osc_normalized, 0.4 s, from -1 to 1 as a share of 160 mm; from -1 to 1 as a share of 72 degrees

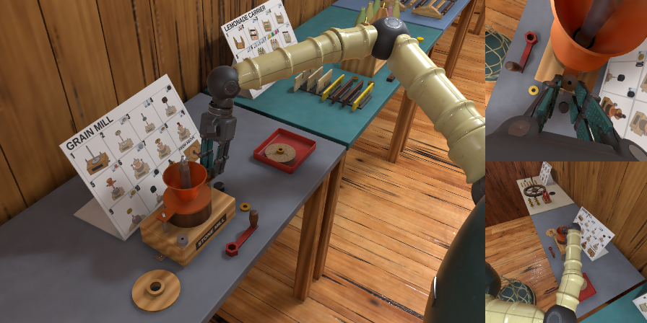R 769 -212 146, 6 31 -95, 98 -19 0, 25. Base. Camera 398 615 903, 25 -73 -63, -95 -33 0

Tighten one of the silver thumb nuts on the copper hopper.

[-0.068, 0.046, 0.000, -0.006, -0.001, -0.492, 1.00, 0.000, 0.000, 0.000]
